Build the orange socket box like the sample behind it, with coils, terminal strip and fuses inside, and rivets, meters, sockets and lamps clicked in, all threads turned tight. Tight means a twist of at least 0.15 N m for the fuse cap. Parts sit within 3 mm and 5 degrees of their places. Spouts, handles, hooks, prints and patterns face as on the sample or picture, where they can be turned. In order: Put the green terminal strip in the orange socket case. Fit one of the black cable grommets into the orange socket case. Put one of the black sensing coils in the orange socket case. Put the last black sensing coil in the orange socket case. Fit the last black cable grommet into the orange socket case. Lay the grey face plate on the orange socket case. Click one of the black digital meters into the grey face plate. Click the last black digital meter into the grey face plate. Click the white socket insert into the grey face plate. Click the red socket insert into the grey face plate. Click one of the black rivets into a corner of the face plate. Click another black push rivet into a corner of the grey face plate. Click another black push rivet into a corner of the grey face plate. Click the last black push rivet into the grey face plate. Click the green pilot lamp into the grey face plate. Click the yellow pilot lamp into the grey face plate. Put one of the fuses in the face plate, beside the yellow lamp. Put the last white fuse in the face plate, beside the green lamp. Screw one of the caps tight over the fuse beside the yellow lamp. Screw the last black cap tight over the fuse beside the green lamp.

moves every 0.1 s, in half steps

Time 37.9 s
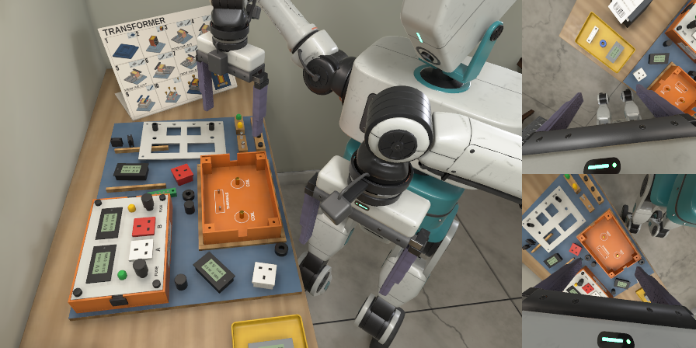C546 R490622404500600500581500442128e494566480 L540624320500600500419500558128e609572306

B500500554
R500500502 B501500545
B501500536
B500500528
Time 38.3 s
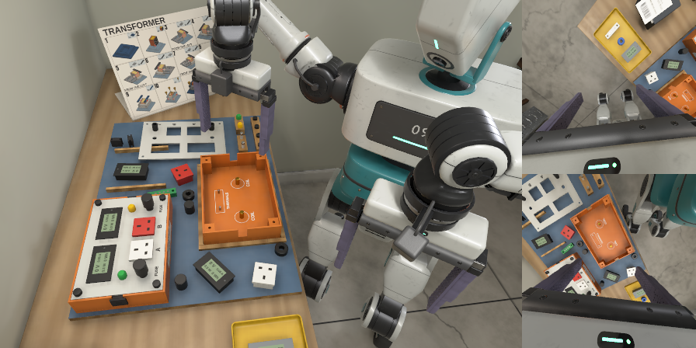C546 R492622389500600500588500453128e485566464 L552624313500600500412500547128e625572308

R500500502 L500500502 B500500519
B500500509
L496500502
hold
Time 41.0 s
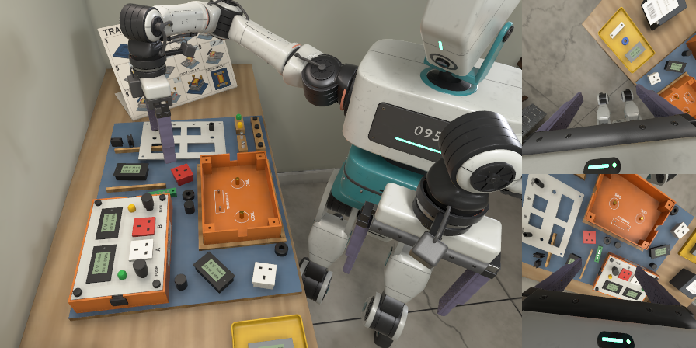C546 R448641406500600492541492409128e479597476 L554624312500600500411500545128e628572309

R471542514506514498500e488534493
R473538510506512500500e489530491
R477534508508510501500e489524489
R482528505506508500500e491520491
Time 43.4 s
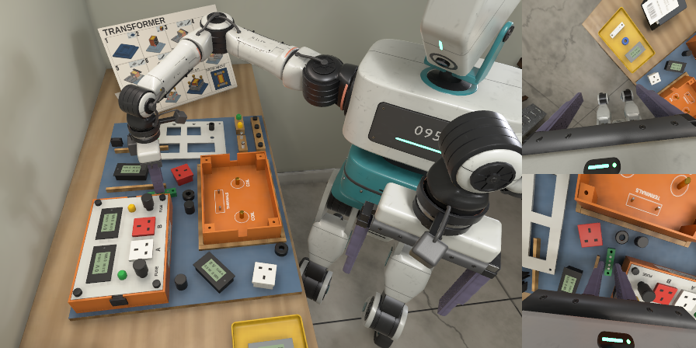C546 R439681409500600500528500404025e477604474 L555624312500600500411500545128e628572309

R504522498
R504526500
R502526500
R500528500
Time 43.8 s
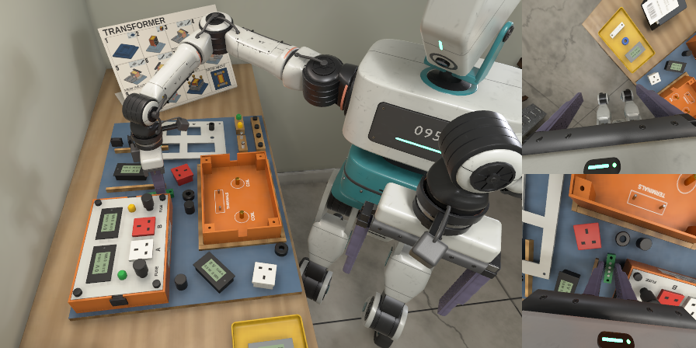C546 R440687409500600500528500404025e476604474 L555624312500600500411500545128e628572309

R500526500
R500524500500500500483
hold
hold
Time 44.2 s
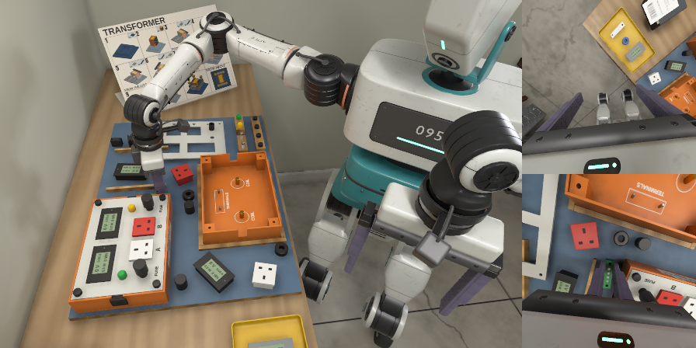C546 R440687409500600498528499404009e476604473 L555624312500600500411500545128e628572309

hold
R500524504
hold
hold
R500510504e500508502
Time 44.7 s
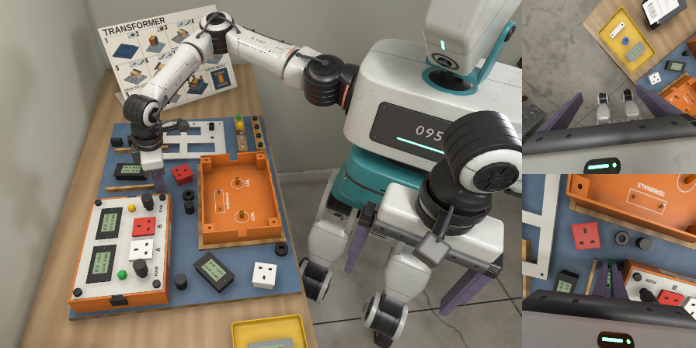C546 R440687409500600499528499404007e476604473 L555624312500600500411500545128e628572309

R500496504502500500518
R500488498502496500500
R501486492500494500500
R499490492500494502500
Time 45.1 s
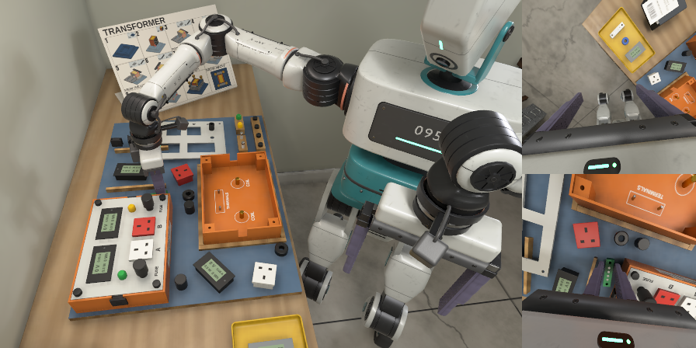C546 R440685408500600500531500405025e476605473 L555624312500600500411500545128e628572309

hold
R500500500500500500500
hold
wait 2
R500512500
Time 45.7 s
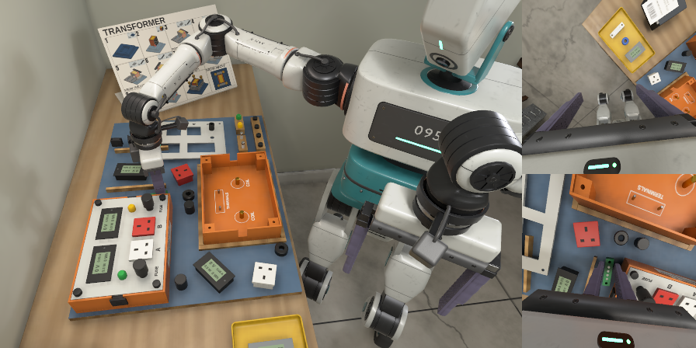C546 R440685408500600500531500405025e476605473 L555624312500600500411500545128e628571309

R500520500
R500514500
R500506500
R500506500
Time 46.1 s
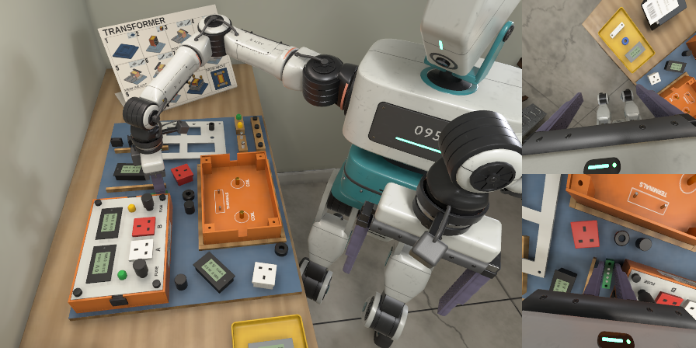C546 R440688408500600500531500405025e476605473 L555624312500600500411500545128e628571309

R500510500
R500508500
hold
hold
R500500500500500500483
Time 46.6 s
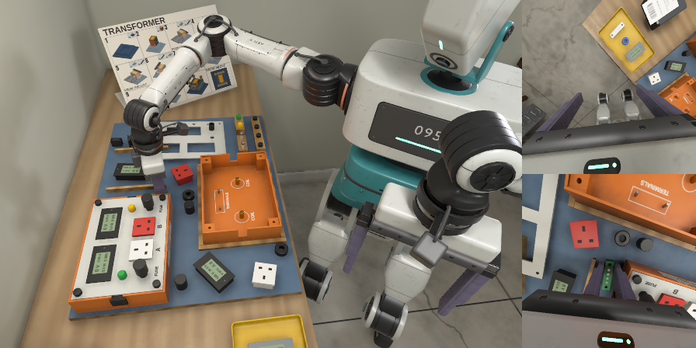C546 R440689408500600500531500405025e475606472 L555624312500600500411500545128e628571309

hold
hold
hold
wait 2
R500468500
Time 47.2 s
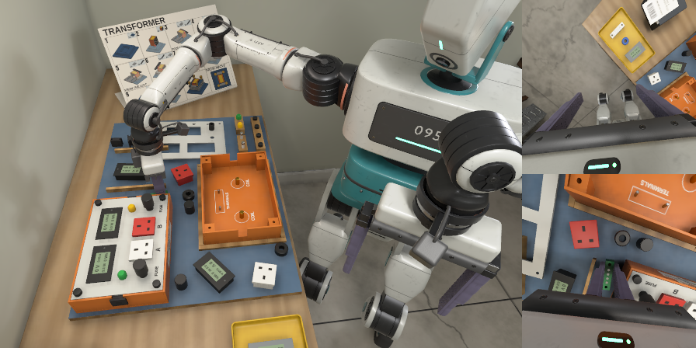C546 R440689408500600500531500405019e475606472 L555624312500600500411500545128e628571309

R502436500500502500500
R508420499500510500500
R514422497500518498500
R522452496500528498500
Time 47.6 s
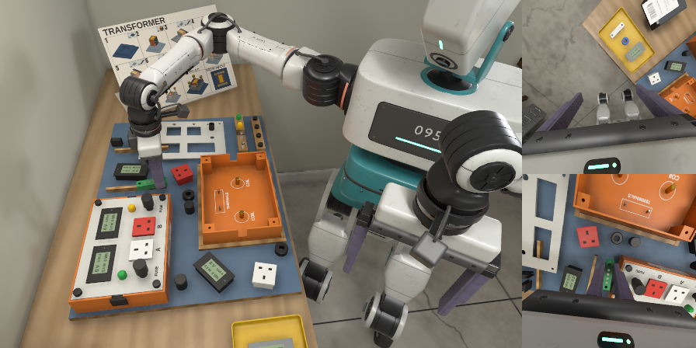C546 R442673408500600500524500403019e477605474 L555624312500600500411500545128e628571309

R527484494500534500500
R529500494500534500500
R529502494500534498500
R529502494500536498500e502508504
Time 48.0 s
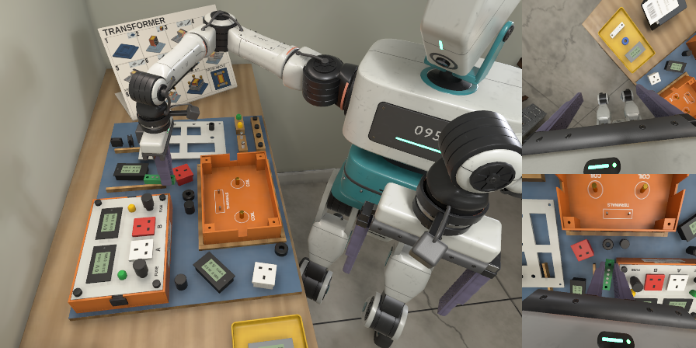C546 R448671406500600500498500400019e478604476 L555624312500600500411500545128e628571309

R529500494500536500500e504504504
R529500494500534500500e504498504
R529502494500534498500e504500506
R529502494500536500500
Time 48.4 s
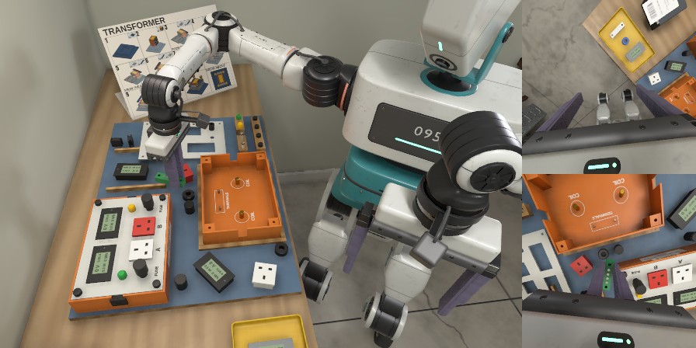C546 R454671405500600500471500404019e478605476 L555624312500600500411500545128e628572310

R529500494500536500500
R529500494500536500500
R528500496500536498500
R526502496500534498500
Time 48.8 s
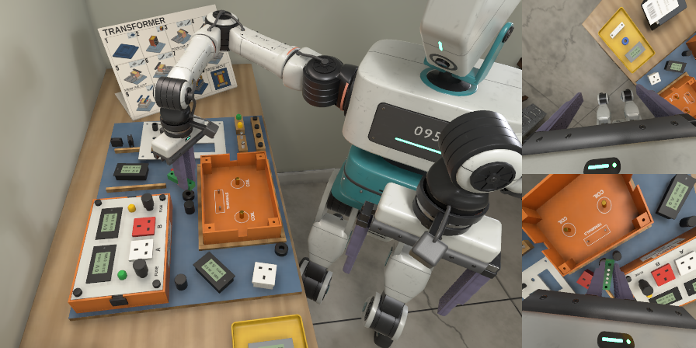C546 R461672404500600500445500416019e479604477 L555624312500600500411500545128e628572310

R529502494500534500500
R529500494500536500500
R529500494500536500500
R529502494500536500500
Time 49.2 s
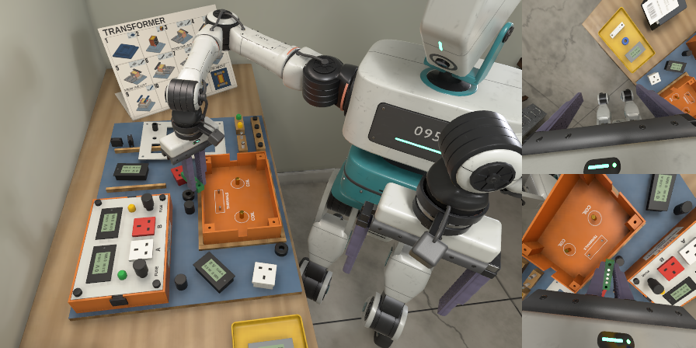C546 R467672403500600500425500434019e479604477 L555624312500600500411500545128e628572310

R529502494500534500500
R527500494500534500500
R527500494500536500500
R529500494500536498500
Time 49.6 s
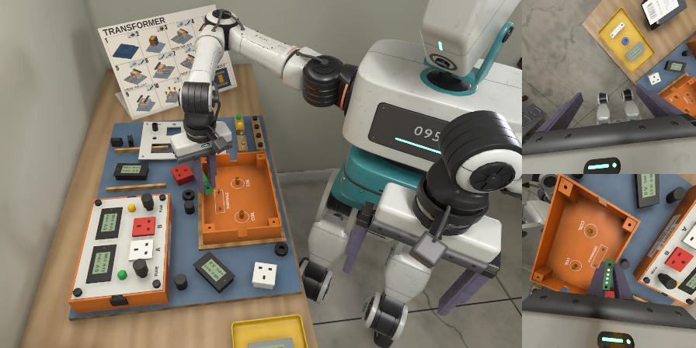C546 R473672402499600500410500457019e479604477 L555624312500600500411500545128e628572310

R529504494498534498500e498508498
R528520496500532500500
R524536496500530500500
R516546497500520500500
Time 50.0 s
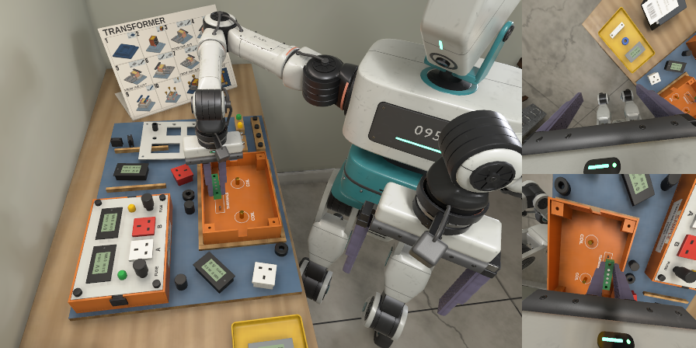C546 R479676401500600500402500481019e478605476 L555624312500600500411500545128e628572309

R506544498500510500500
R502530500
R500514500
hold
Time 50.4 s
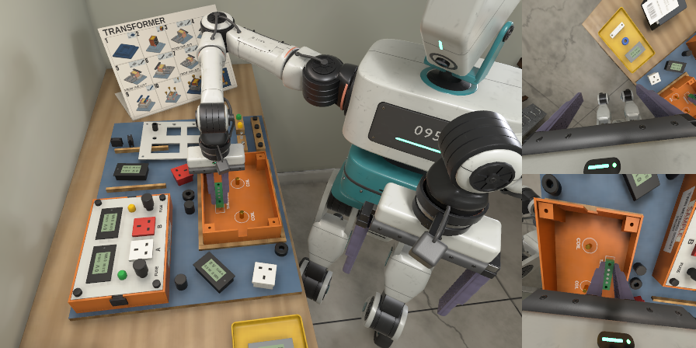C546 R480683400500600500401500485019e477604475 L554624312500600500411500545128e628572309

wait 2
R500502500
R498504500
R498506502
R500506502
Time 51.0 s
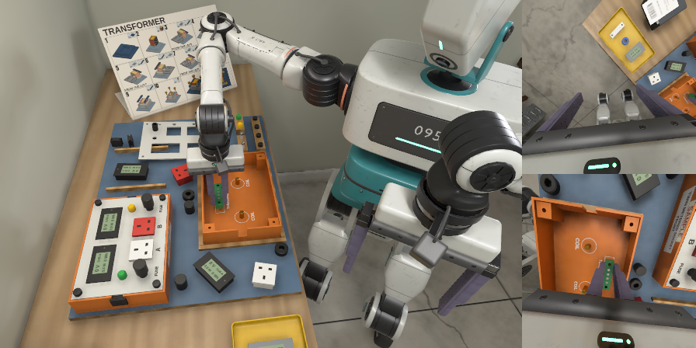C546 R480684400500600500401500485019e477604475 L554624312500600500411500545128e628572309

R500504502
R500502502
hold
R498502500
R498502498
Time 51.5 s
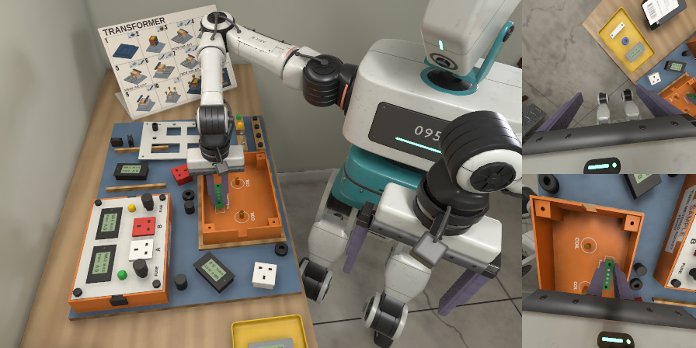C546 R480685401500600500401500485019e477604475 L555624312500600500411500545128e628572309

R500502496
R502502496
R504500500
R502500502
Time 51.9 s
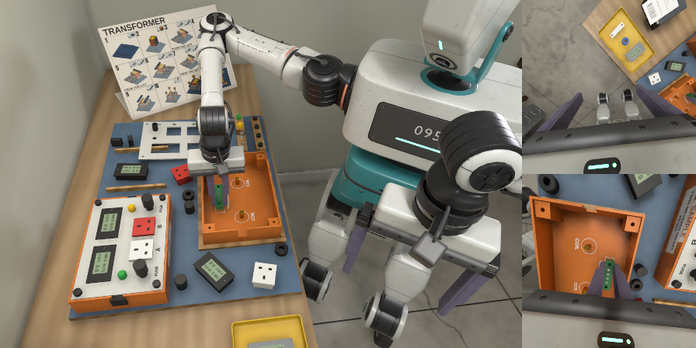C546 R480685400500600500401500485019e477604474 L554624312500600500411500545128e628572309

R498500504
R498502504
R498506502
R498510500
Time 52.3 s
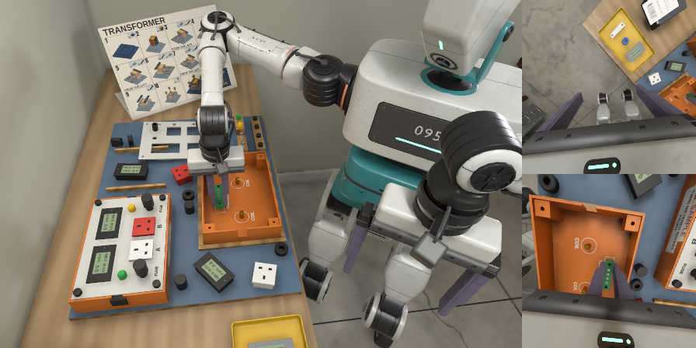C546 R480686401500600500401500485019e477604475 L555624312500600500411500545128e628572309

R500512500
R500512500
R500510500
R500506500
